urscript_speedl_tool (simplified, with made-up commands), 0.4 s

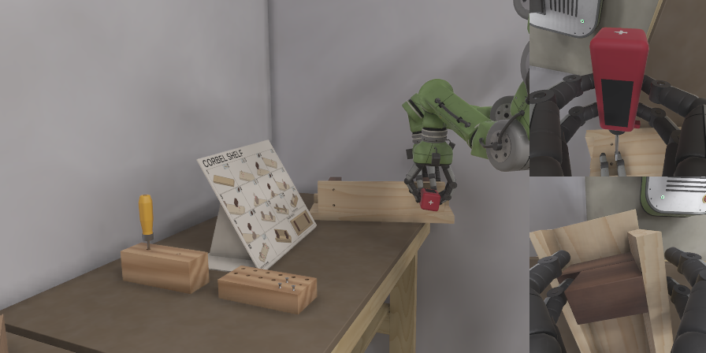R 499 325 1502, 16 99 -7, -41 0 -91, 101, tips 18 -58 147, 18 58 147, -18 59 146, -18 -59 147. L 410 288 1239, -1 99 12, -97 -4 26, 34, tips 18 26 142, 18 -24 143, -18 -25 142, -18 26 143. Base. Camera 420, -1 17 98, 100 4 0

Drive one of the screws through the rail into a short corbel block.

right: speedl(in_tool([0.000, 0.000, 0.000, 0.00, 0.00, 0.00]), a=5)
right: rq_move(51)
right: set_thumb([0.000, 0.000, 0.000])
right: set_index([0.000, 0.000, 0.000])
right: set_middle([0.000, 0.000, 0.000])
right: set_ring([0.000, 0.000, 0.000])
left: speedl(in_tool([-0.051, -0.026, 0.062, 0.05, -0.14, -0.06]), a=5)
left: rq_move(217)
left: set_thumb([0.000, 0.000, 0.000])
left: set_index([0.000, 0.000, 0.000])
left: set_middle([0.000, 0.000, 0.000])
left: set_ring([0.000, 0.000, 0.000])
set_base([0.000, 0.000, 0.000])
